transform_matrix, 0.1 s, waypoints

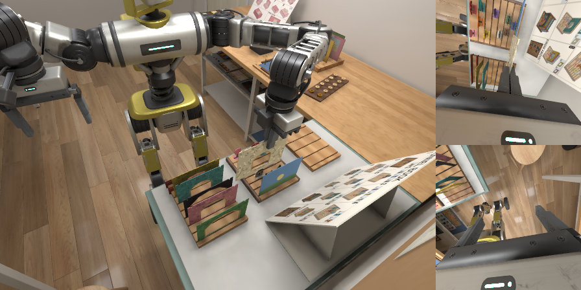R 298 -286 340, 0 0 -100, 0 -100 0, 110. L 469 178 266, 0 0 -100, 99 13 0, 0. Base. Camera 795 -110 700, -62 27 -73, 38 92 2
right matrix: 1.000 0.000 0.001 0.298 0.000 -1.000 0.002 -0.286 0.001 -0.002 -1.000 0.340; gripper: 0.110
left matrix: -0.127 0.992 0.005 0.469 0.992 0.127 0.000 0.178 -0.001 0.005 -1.000 0.266; gripper: 0.000
base: 0.000 0.000 0.000

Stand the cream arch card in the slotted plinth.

right matrix: 1.000 -0.001 0.001 0.298 -0.001 -1.000 0.001 -0.286 0.001 -0.001 -1.000 0.339
left matrix: -0.128 0.992 -0.003 0.449 0.992 0.128 0.002 0.244 0.002 -0.003 -1.000 0.237
